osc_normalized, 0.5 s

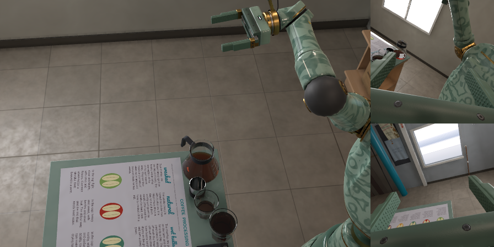R 184 -619 531, 77 -63 -9, -64 -77 -6, 110. L 392 52 392, -39 -92 -7, -91 37 20, 110. Camera 931 -139 1311, -47 -37 -80, -63 77 1

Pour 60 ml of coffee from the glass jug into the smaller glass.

[0.130, -0.142, -0.441, 0.430, 0.177, -0.161, -0.95, -0.004, 0.002, 0.003, 0.000, 0.000, 0.000, -1.00]
